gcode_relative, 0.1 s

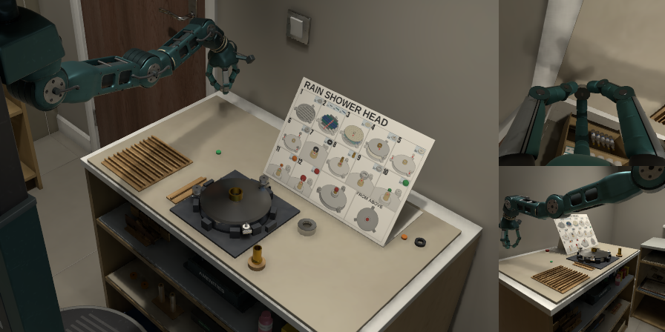R 754 -27 111, 7 -1 -100, -96 27 -7, 19, tips 0 -16 152, 15 9 152, -17 10 152. Base. Camera -702 -1066 1171, 67 43 -61, 56 -83 3

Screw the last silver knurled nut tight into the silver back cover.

G91 G1 X-11.3 Y-10.1 Z2.1 A0.0 B0.0 C-1.4 S3.7
